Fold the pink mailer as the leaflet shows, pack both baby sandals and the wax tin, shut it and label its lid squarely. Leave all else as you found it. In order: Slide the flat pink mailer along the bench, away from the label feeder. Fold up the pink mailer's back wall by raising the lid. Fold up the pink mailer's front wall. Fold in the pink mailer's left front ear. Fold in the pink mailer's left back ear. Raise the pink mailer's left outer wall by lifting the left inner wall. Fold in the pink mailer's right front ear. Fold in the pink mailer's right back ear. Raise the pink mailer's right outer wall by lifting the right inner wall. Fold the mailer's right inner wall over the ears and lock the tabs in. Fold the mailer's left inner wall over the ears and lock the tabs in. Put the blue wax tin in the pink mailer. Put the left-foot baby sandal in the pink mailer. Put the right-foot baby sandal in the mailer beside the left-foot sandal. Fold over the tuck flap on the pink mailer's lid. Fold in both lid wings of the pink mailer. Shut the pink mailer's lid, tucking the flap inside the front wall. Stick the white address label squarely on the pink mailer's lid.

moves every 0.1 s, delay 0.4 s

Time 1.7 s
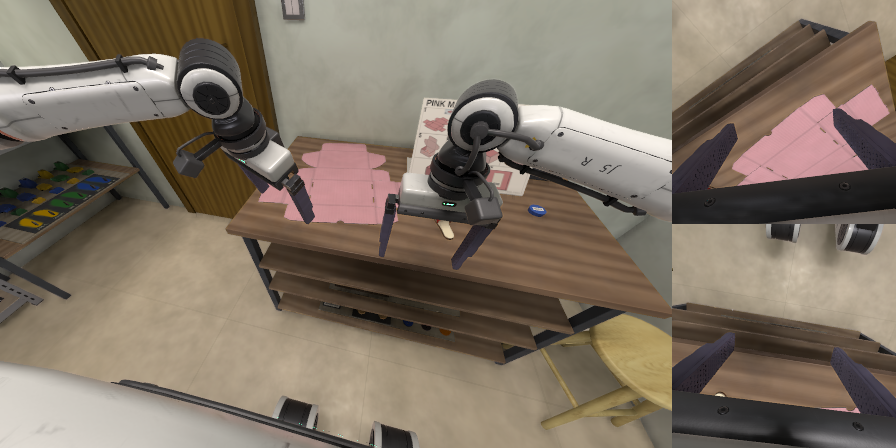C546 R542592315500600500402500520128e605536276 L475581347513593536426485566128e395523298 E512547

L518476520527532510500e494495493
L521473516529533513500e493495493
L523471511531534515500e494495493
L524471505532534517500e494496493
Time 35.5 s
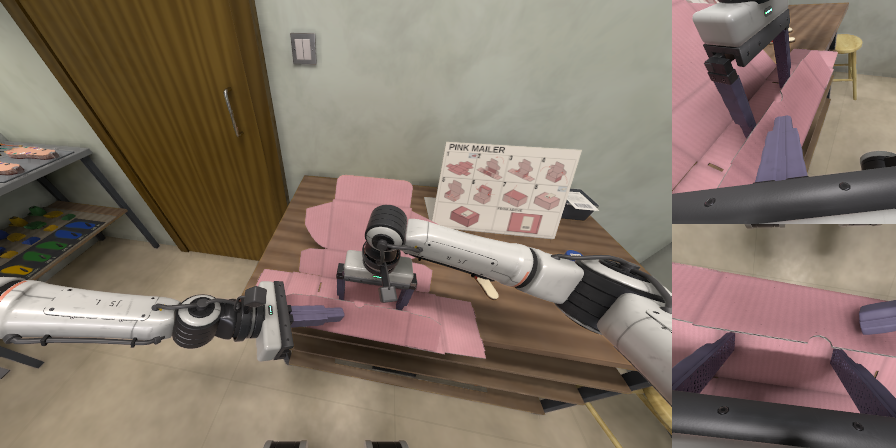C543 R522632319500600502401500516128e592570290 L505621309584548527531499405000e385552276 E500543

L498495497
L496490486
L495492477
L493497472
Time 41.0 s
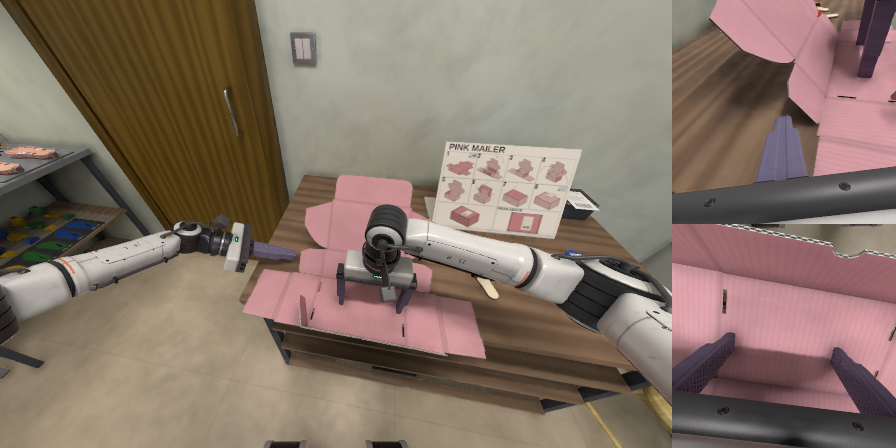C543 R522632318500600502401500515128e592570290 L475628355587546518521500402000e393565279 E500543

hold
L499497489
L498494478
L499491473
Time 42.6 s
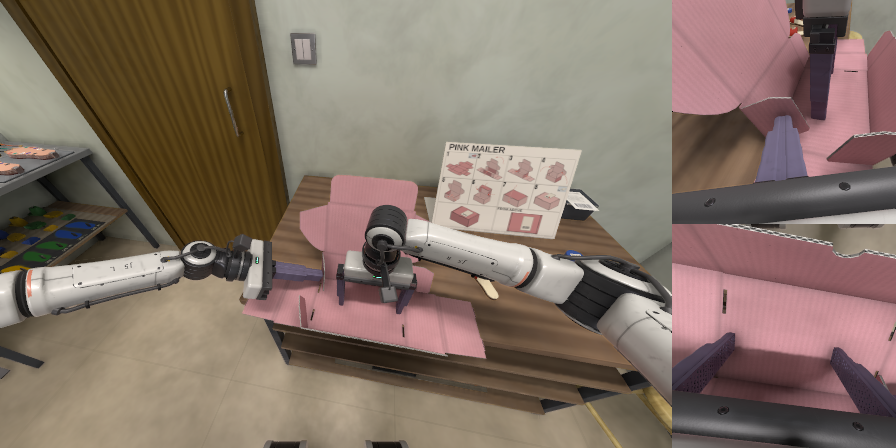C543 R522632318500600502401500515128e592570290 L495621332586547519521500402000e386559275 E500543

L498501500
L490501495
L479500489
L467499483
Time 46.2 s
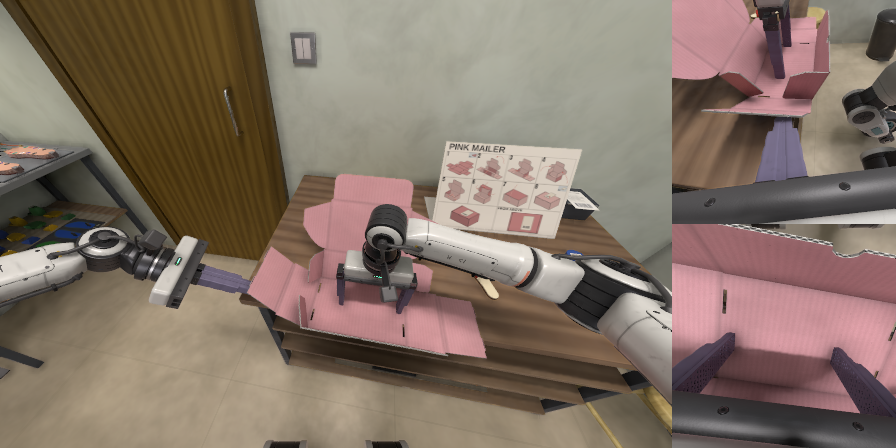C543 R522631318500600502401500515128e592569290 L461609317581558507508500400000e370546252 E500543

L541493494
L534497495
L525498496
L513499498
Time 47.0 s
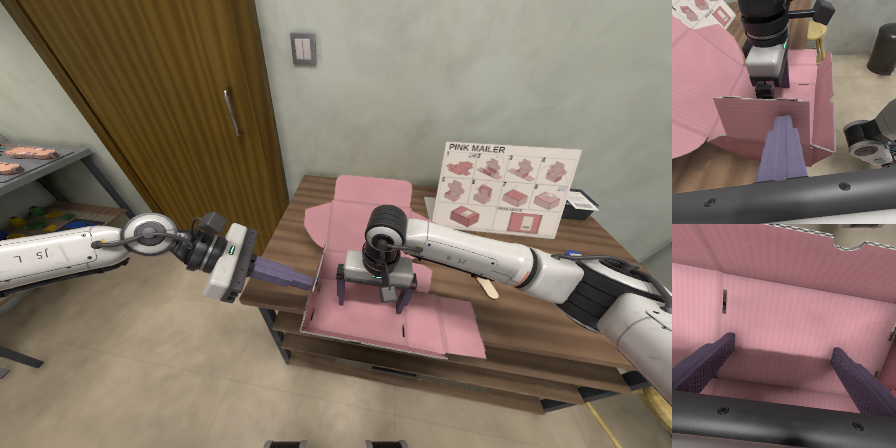C543 R522632318500600502401500515128e592570290 L490599313581558506508500400000e376544265 E500543

L458492511499501503500
L457484516499504509500e495485493
L460477520500507514500
L466474521500508517500
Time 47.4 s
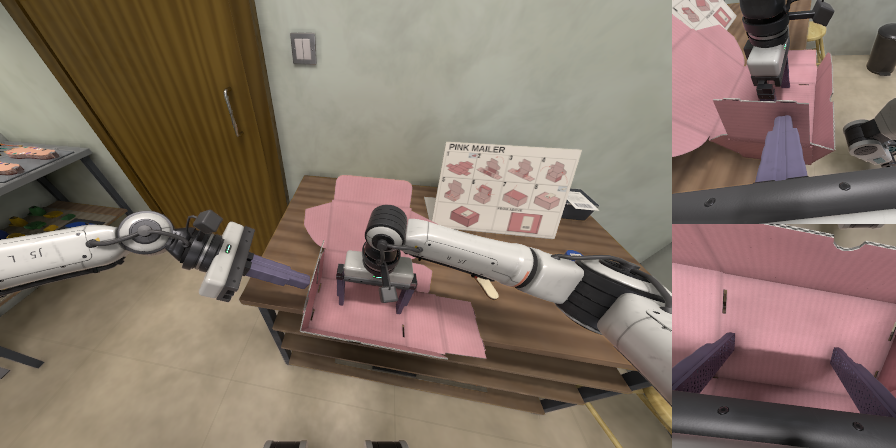C543 R522632318500600502401500515128e592570290 L483598314581558506508500400000e373544259 E500543

L472475520500507518500
L479480516500506515500
L486487512500504510500
L493494507500502505500
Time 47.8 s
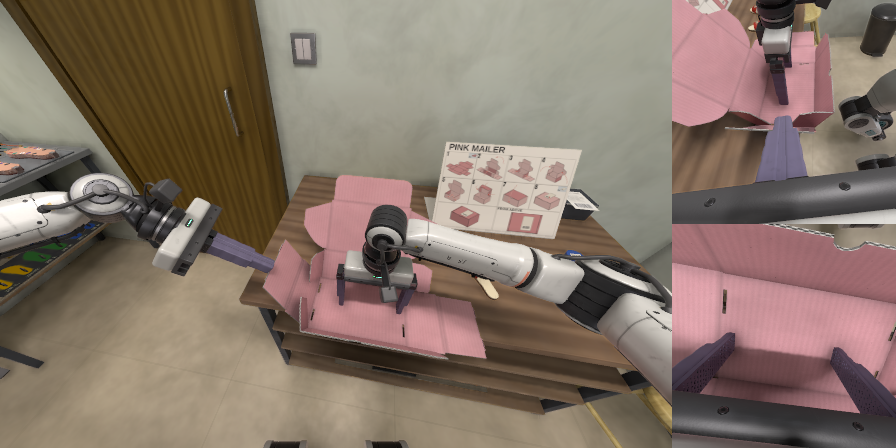C543 R522632318500600502401500515128e592570290 L465590320572569501500501400000e373537260 E500543

hold
hold
hold
hold
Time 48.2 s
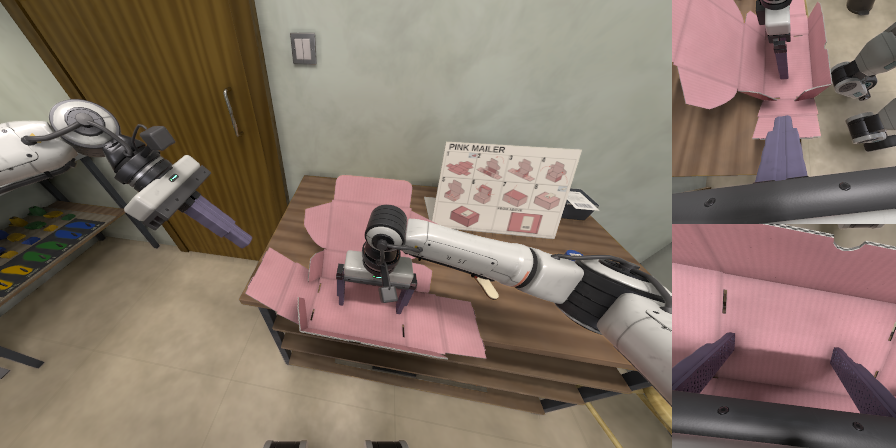C543 R522632318500600502401500515128e592570290 L456582326558581496493500400000e377532267 E500543

hold
L500501502
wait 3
R501504494
R501489494498501500500
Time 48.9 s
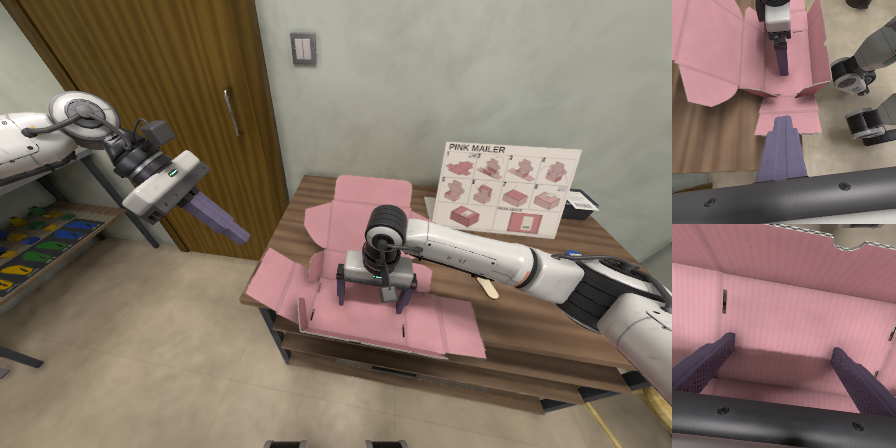C543 R522632318500600502401500515128e592570290 L456582327557582496492500400000e377532267 E500543

R502467497
R503450498500498501460 L502500499500500501540
R514455493500486501460e517465504 L513501497500501504540
R525467486500473500460e528466496 L526503495501502506540
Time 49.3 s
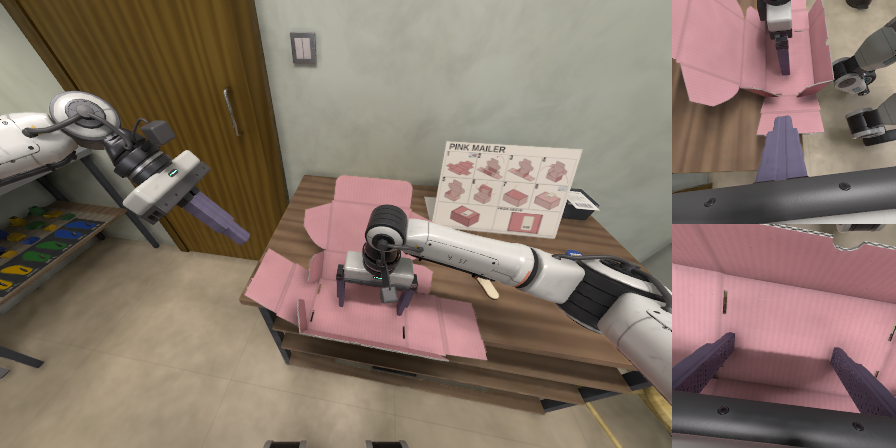C543 R522630316501600500401501515128e592569290 L456582326557582496492500400000e377532266 E500543

R532476482500466500500 L539504492502503509540
R534482481499464500500 L548505490502503512540e531481532
R537484479498464500460 L553506489501504513540e540479536
R537485477497467502460 L553508489501504512525e547481536
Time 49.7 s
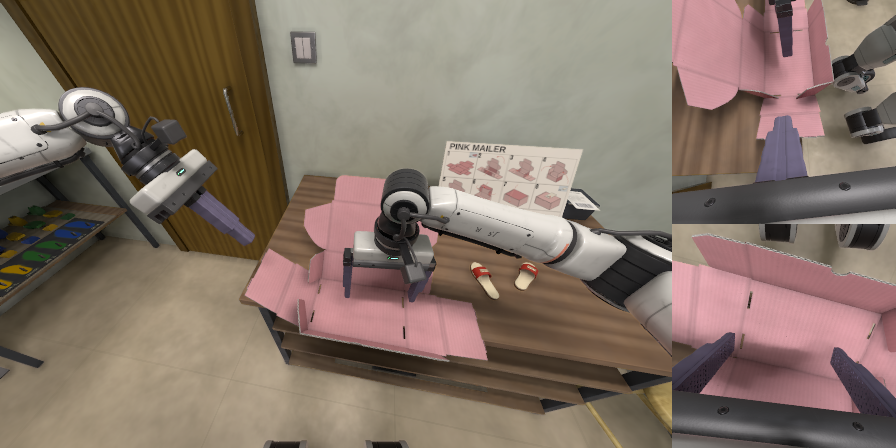C543 R528611313500600501400500494128e600556291 L462583325553585495491500400017e379531270 E500543

R533492473492484508460 L550518491502503509500
R527499470485505512460 L547529493502501506500
R516504475483520513460 L542539494
R506507482483528512460 L538545495500500500500
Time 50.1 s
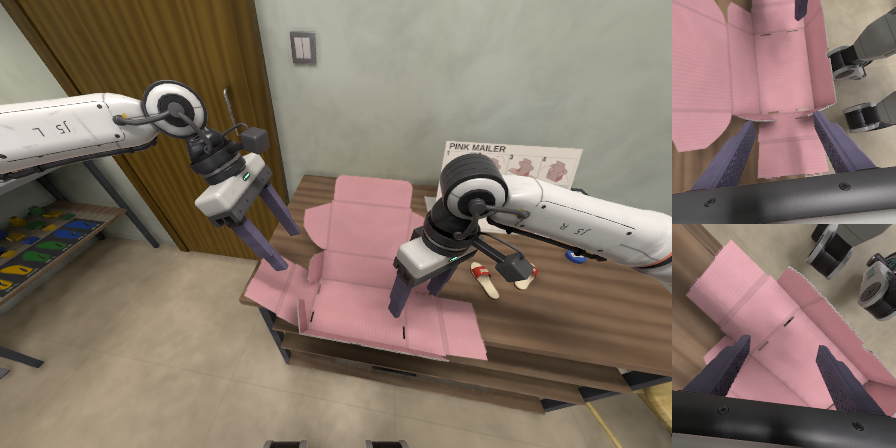C543 R544603304498600499418497444087e615551280 L485585321536593494485499401082e397522285 E500543

R502509486483531511462 L535548496
R503509487483531511500 L533548496
R503508487484531511500 L527547497e527521509
R502507487484531511500 L520545498
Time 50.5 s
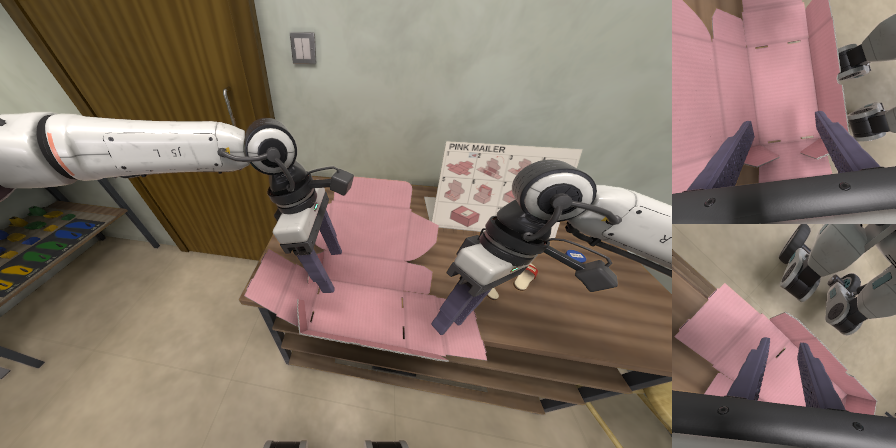C543 R552604293475595479410470468016e629551263 L504601318530595495484500401082e414526296 E500543

R502507488484531512500 L511538499
R503507490484531512500 L505530499
R504507490483531511500 L501525500
R504507491483531511500 L501521500
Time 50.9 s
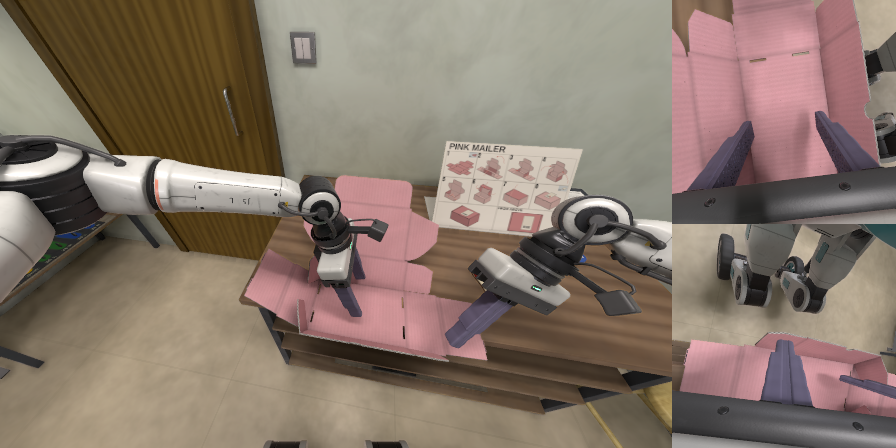C543 R553607287448582475415453522000e636549246 L516622316530595495484499401082e427536301 E500543

R504507491484531511500 L499516500
R505508493484531512500
R506508494484531512500
R507508494484531511500
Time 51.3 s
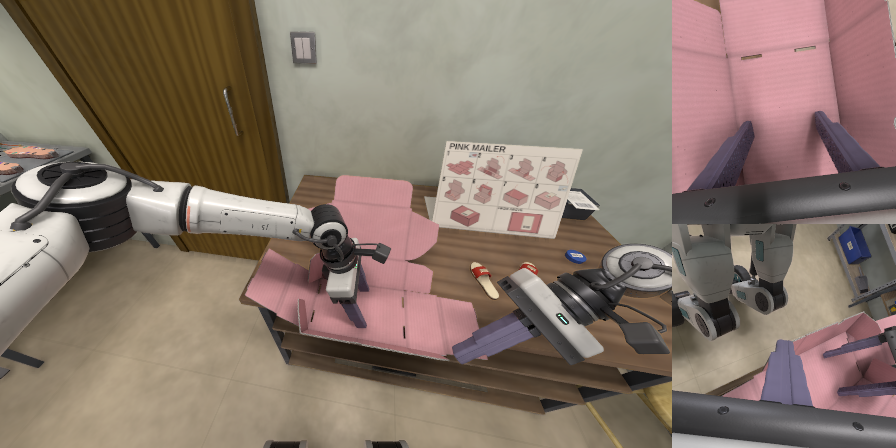C542 R555610283425565487446452569000e640540231 L518631317531595495484500401082e430541301 E500543

R507507494483531511500e497486481
R507508495483531512500e497493482
R505511496484531512500
R500516498485529511500
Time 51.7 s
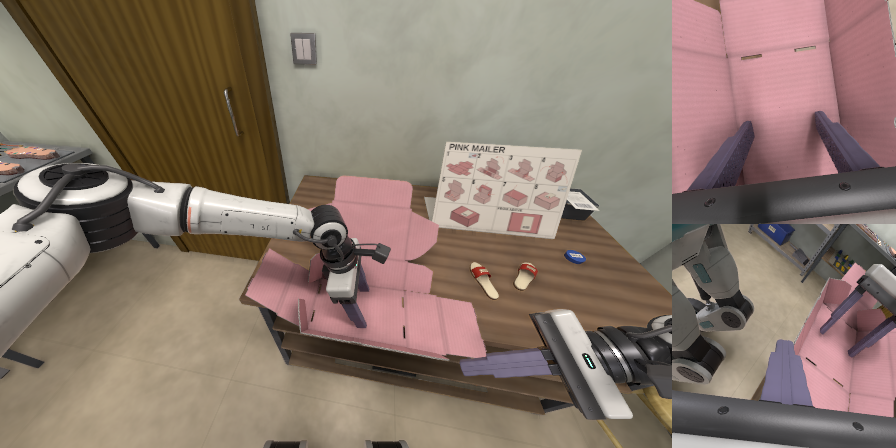C542 R558614279415551512494468594000e640530221 L518631317531595495484500401082e430541301 E500543

R486524505490519507500
R473528511495508503500
R476520511497502501500e503527521 Le501507499
R485509508
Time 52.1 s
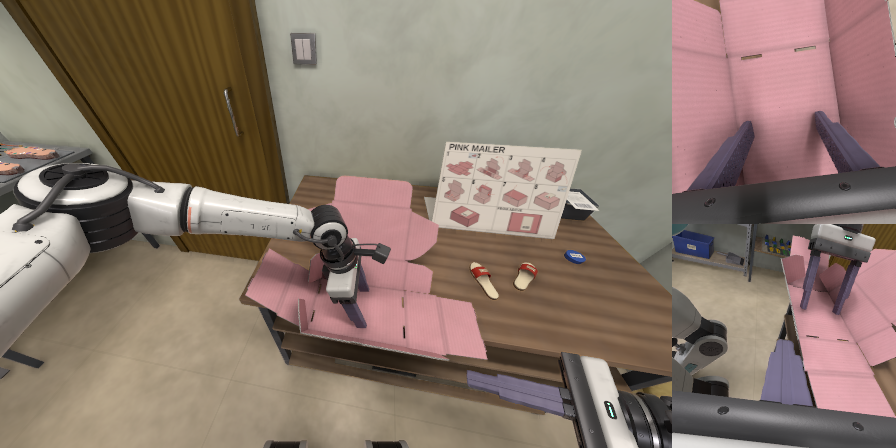C542 R559619277419542541543494590000e639529215 L518631317531595495484500401082e430541302 E500543

R490503507
R493502505
hold
R500501502
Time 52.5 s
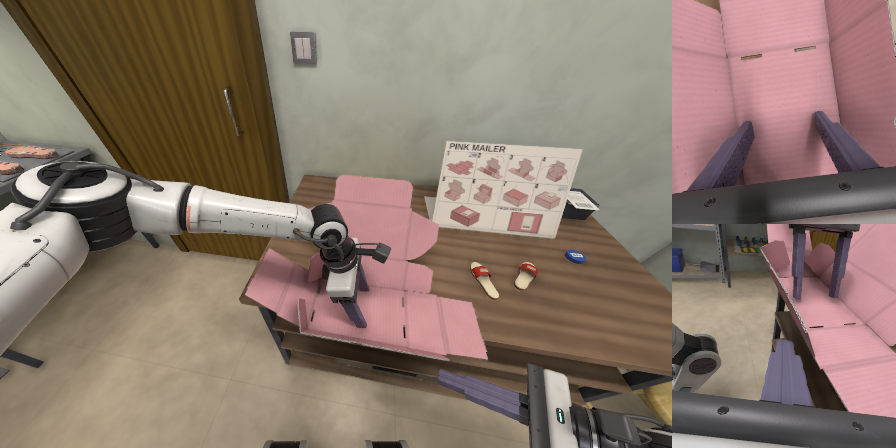C542 R550627281421542544549500587000e640539223 L518630317531595495484500401082e430541302 E500543

hold
hold
Re499500499
hold
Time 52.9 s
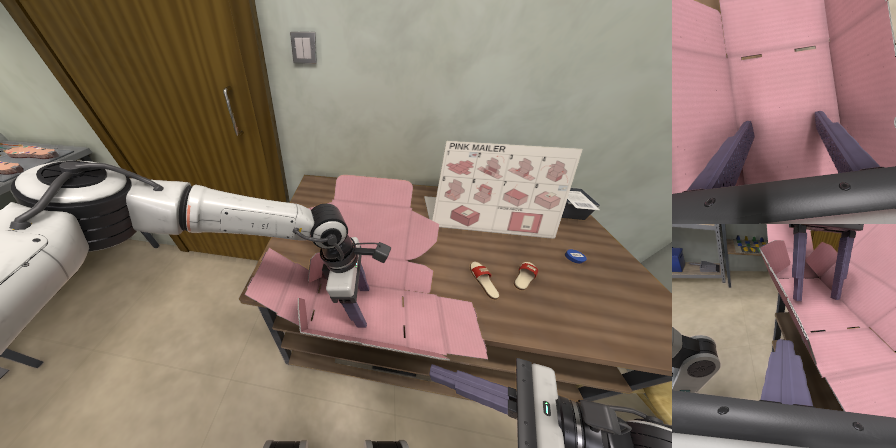C542 R548627282421542544549500587000e640541224 L518630317531595495484500401082e430541302 E500543

R501500503
R505498511
R508494520
R507491526
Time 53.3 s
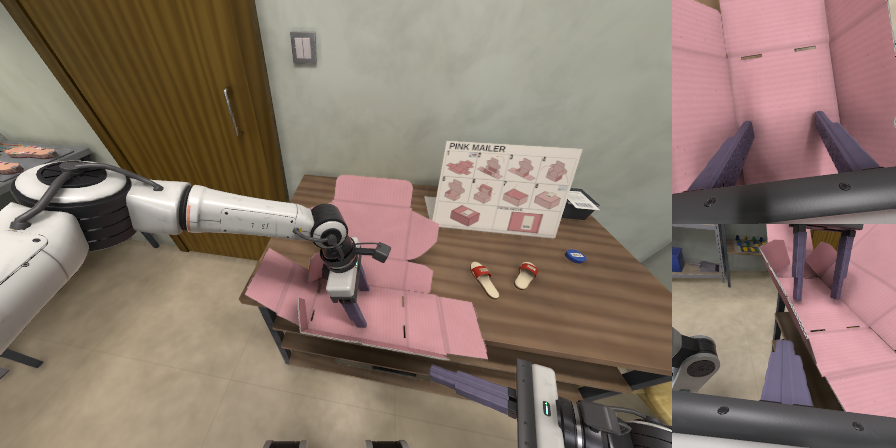C542 R548627282421542544549500587000e640541224 L518630317531595495484500401082e430541302 E500543

R504491528
R498493530
R492494529
R486496525
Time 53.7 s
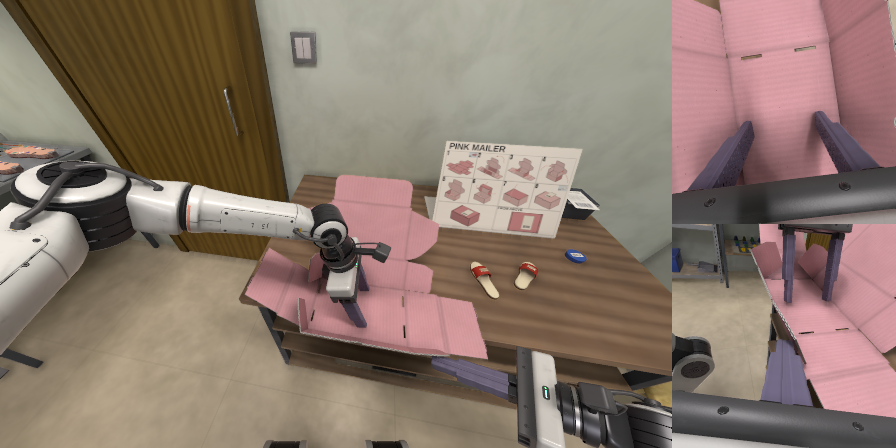C542 R550624289421543544549500587000e640540225 L518630317531595495484500401082e430541302 E500543

R480498520
R475500512
R474500505
R479501500
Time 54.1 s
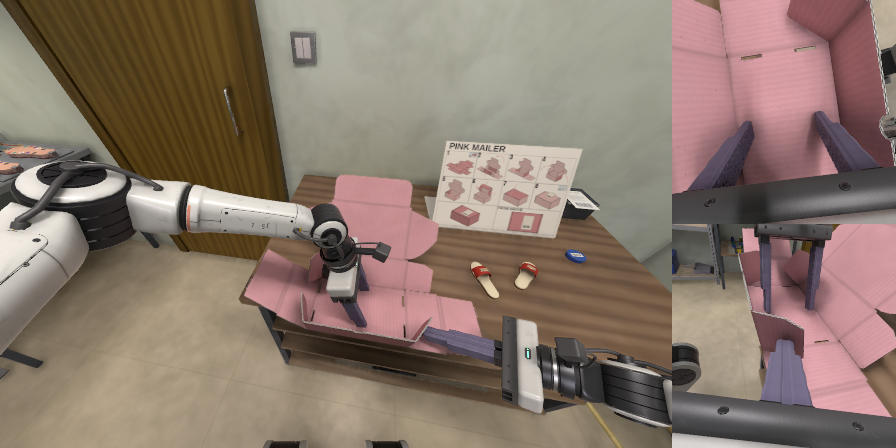C542 R547622301421543544549500587000e640543232 L518630317531595495484500401082e430541302 E500543

R484502497
R488502496
hold
hold
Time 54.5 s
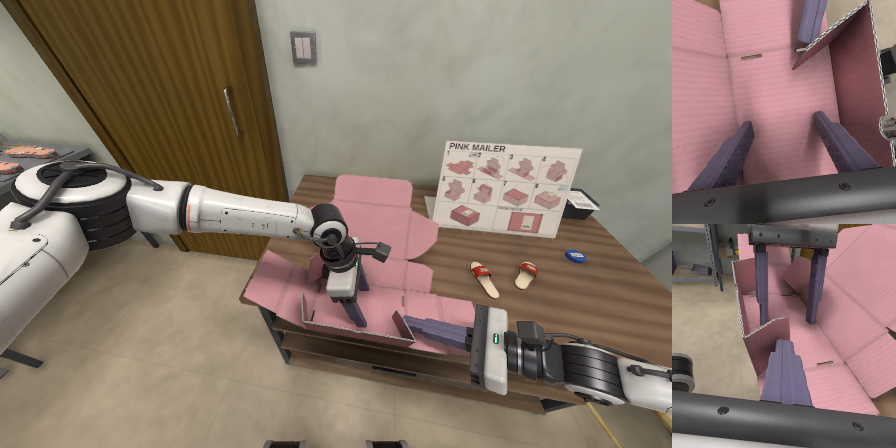C542 R536622304421543544549500587000e638548239 L518630317531595495484500401082e430541301 E500543

hold
R503501503500501500500
R514499507499501499500
R525499511499502498500
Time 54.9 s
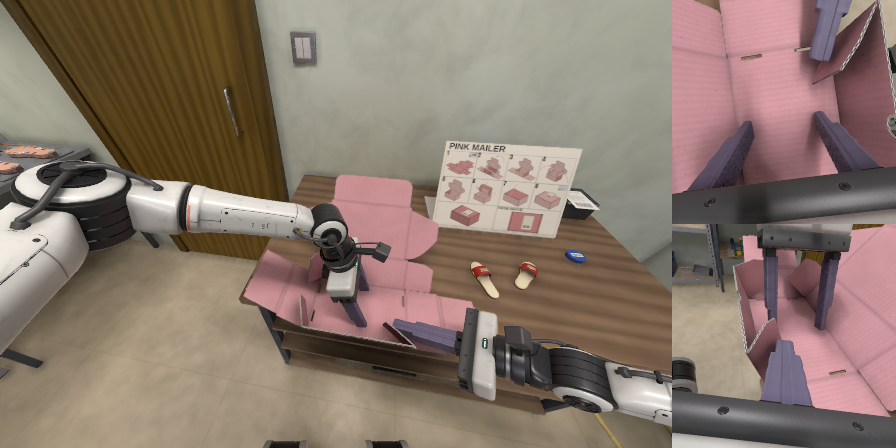C542 R533622302421542544549500587000e638551239 L518630317531595495484500401082e430541301 E500543

R534498516499502498500
R539499518498502498500
R545502520498502498500
R548506521
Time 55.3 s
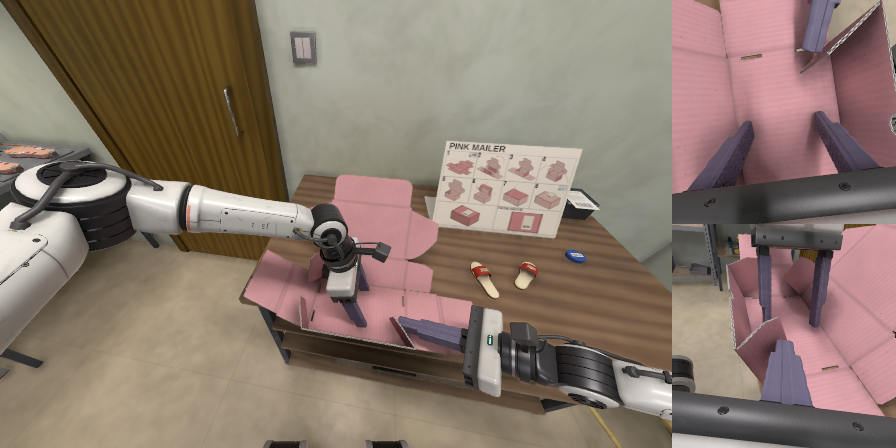C542 R539621305423544546551499586000e639547237 L518630317531595495484500401082e430541301 E500543

R546508526
R540509533
R528510542
R515512548e492515535
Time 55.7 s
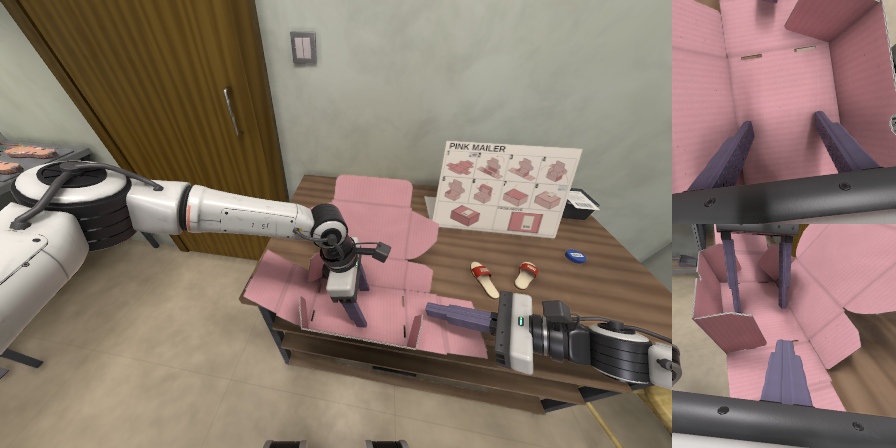C542 R558622313425547546552500585000e640542233 L518630317531595495484500401082e430541302 E500543

R498510544
R483508533
R478504521
R480502509
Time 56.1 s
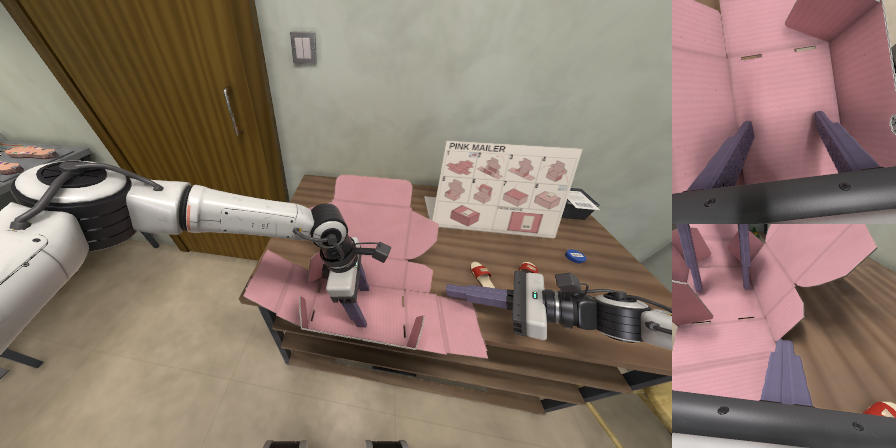C542 R571625331424546546552500586000e638546244 L518630317531595495484500401082e430541301 E500543

R488501503
hold
R500502501
hold
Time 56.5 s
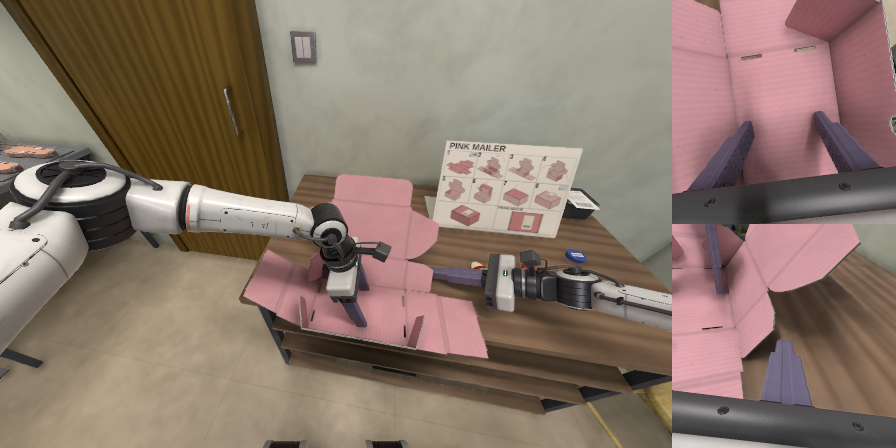C542 R563627340424547546552500585000e634550253 L518630317531595495484500401082e430541301 E500543

hold
hold
hold
R501502500
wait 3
R497498490
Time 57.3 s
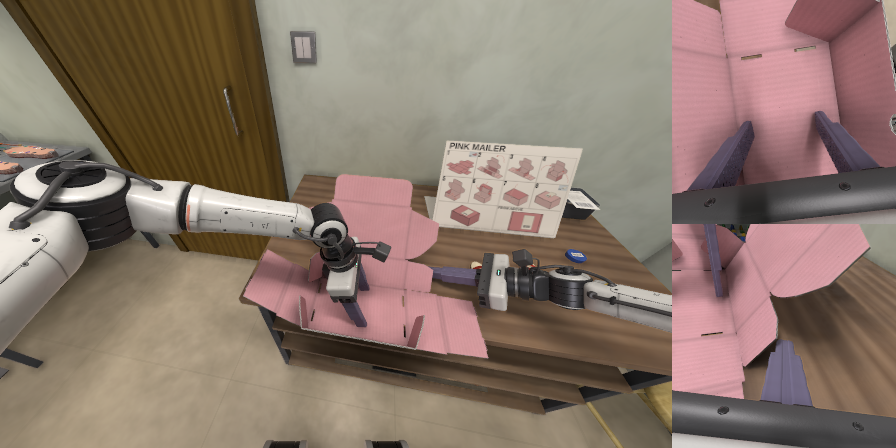C542 R562627340425547546552500585000e634550254 L518630317531595495484500401082e429541301 E500543

R494494479
R491491474
R487490474
R483491476
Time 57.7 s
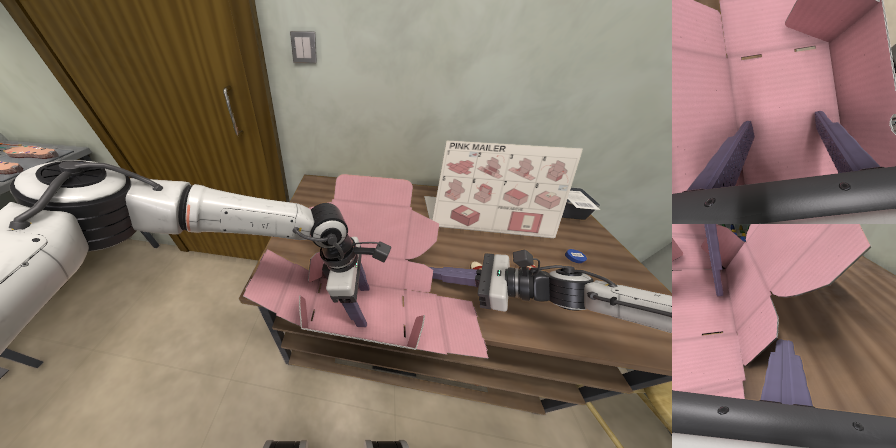C543 R561626338425547546552500585000e635549252 L518630317531595495484500401082e429541301 E500543

R480492479
R476494484
R473496491
R470499501
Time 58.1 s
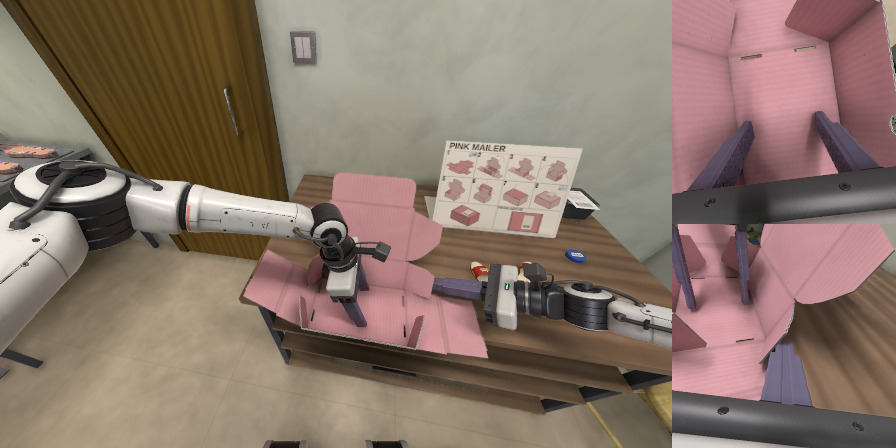C542 R556622327425547547553499585000e638546243 L518630317531595495484500401082e429541301 E500543

R471502508
R476504513
R483505515
R491504510
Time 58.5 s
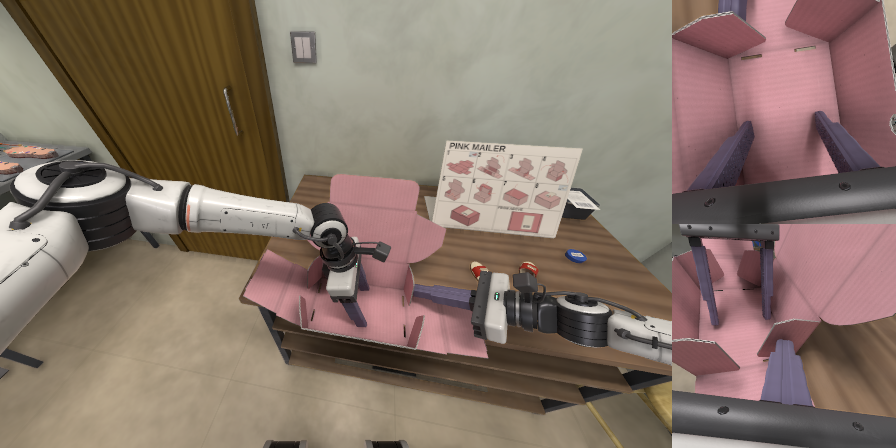C542 R544620323425547547553500585000e637547245 L518630317531595495484500401082e429541302 E500543

R497502504
hold
R502502500
R508501492
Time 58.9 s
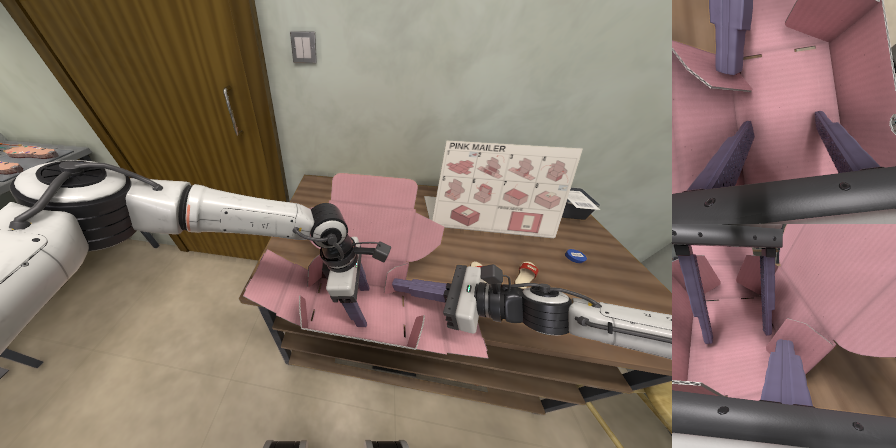C542 R536621327425547546552500585000e634550253 L518630317531595495484500401082e430541301 E500543

R516500482
R525499473
R533498468
R541496471
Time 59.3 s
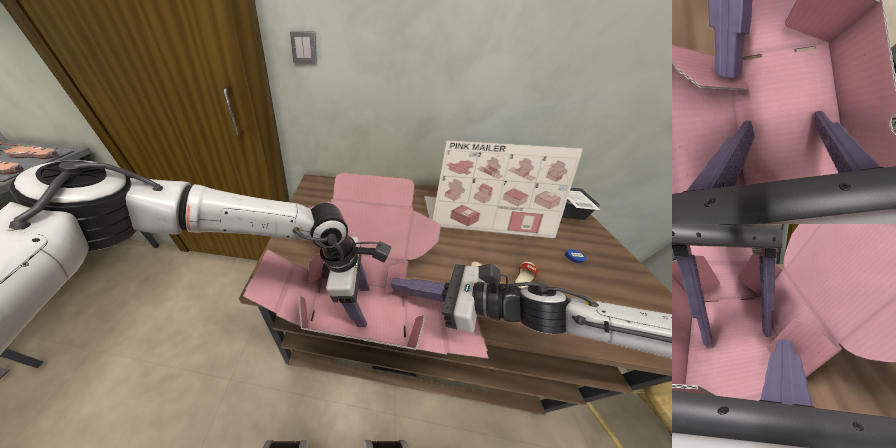C542 R538621326425547547552500585000e635550251 L518630317531595495484500401082e430541301 E500543

R546494478499499500500
R549496480499498499500
R548500477499497498500
R545506471498495497500e499487472
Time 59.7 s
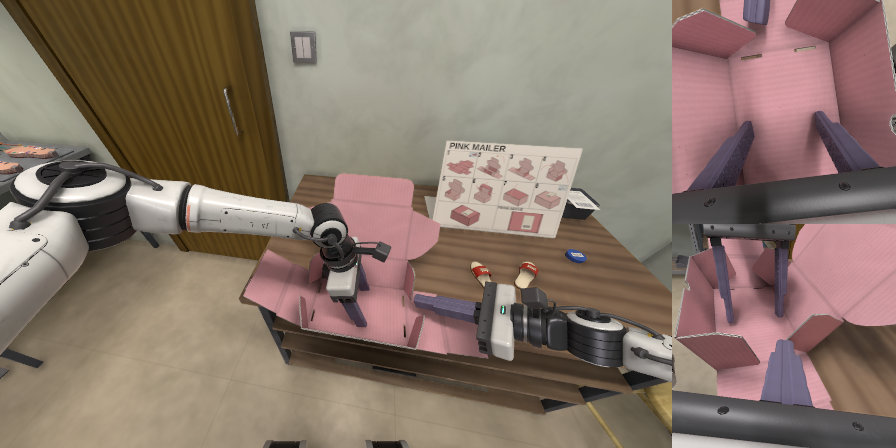C542 R552619313425547547553500585000e640543233 L518630317531595495484500401082e429541302 E500543

R541511467497494496500e498491475
R537513467497494495500
R532513470497494495500
R524510477497495497500
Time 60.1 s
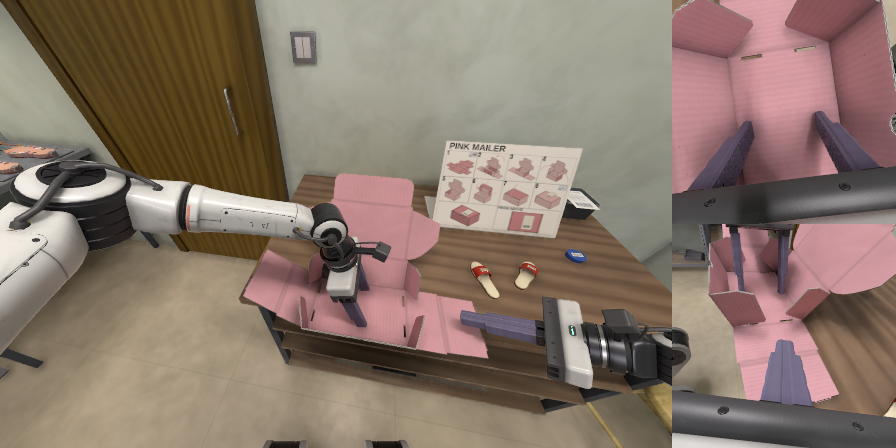C542 R573619301424550542549499587000e640535219 L518630317531595495484500401082e429541301 E500543

R517507486498497498500
R509504493
R503502499499499499500
hold
